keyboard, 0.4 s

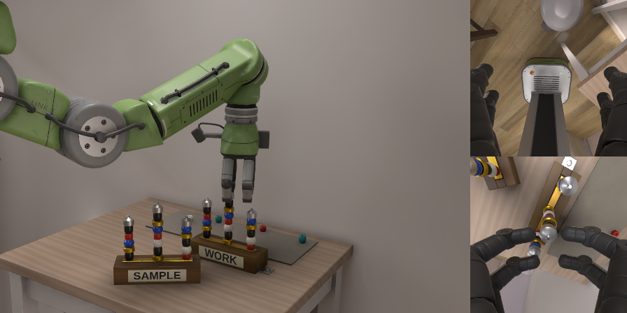R 15 310 944, 0 100 -1, 8 1 100, 26, tips 18 -21 131, 18 21 131, -18 19 130, -18 -19 130. L -562 266 1033, 0 100 0, 98 0 18, 126, tips 18 74 147, 18 -74 147, -18 -74 147, -18 74 147. Base. Camera 1253, 1 23 97, 100 -3 0

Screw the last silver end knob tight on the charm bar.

R> a3 w9 q32 x1
